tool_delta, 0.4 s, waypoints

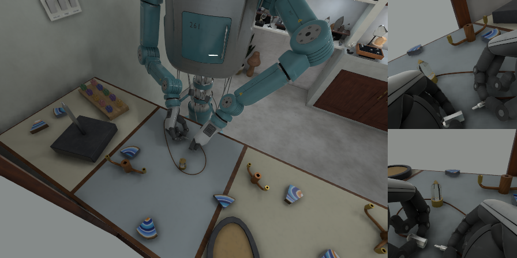R -8 591 430, 55 76 -35, -55 1 -83, 0, tips 18 36 106, 19 53 108, 6 44 68. L 33 594 406, -31 94 17, 50 0 87, 2, tips 18 -34 106, 18 -58 108, 6 -44 67. Base. Camera 1415, 4 77 63, 100 -6 0

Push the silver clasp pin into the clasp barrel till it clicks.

R503500505500500500500t500502499i501497498m500500500 L504501502500500500498t500499499i500502499m500500500 B500500500
